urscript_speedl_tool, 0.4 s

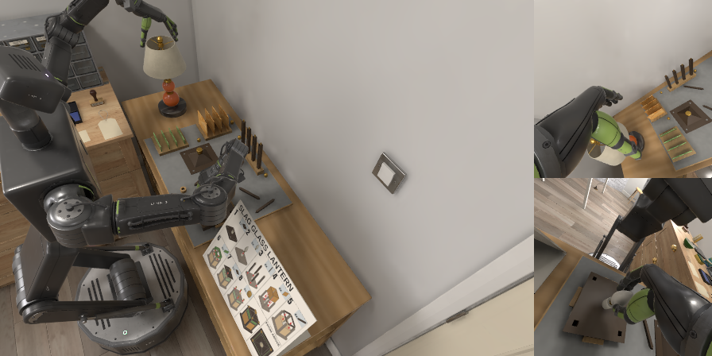R -130 1017 706, 1 100 -3, -94 0 -35, 24, tips 15 26 124, 24 65 125, 6 66 126, -10 40 58, -21 38 54. L -332 631 1090, 0 100 0, -87 0 -50, 96, tips 15 12 123, 21 -106 124, 4 -106 125, -13 -107 122, -28 -104 102. Base. Camera 1130, 6 78 62, 100 -8 0

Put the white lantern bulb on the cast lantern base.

speedl(in_tool([0.000, 0.000, -0.001, 0.00, -0.01, 1.15]), a=5) # right
rq_move(232) # right
set_thumb([0.000, 0.000, 0.000]) # right
set_index([0.000, 0.000, 0.000]) # right
set_middle([0.000, 0.000, 0.000]) # right
set_ring([0.000, 0.000, 0.000]) # right
set_little([0.000, 0.000, 0.000]) # right
speedl(in_tool([0.000, 0.000, 0.000, 0.00, 0.00, 0.00]), a=5) # left
rq_move(0) # left
set_thumb([0.000, 0.000, 0.000]) # left
set_index([0.000, 0.000, 0.000]) # left
set_middle([0.000, 0.000, 0.000]) # left
set_ring([0.000, 0.000, 0.000]) # left
set_little([0.000, 0.000, 0.000]) # left
set_base([0.000, 0.000, 0.000])
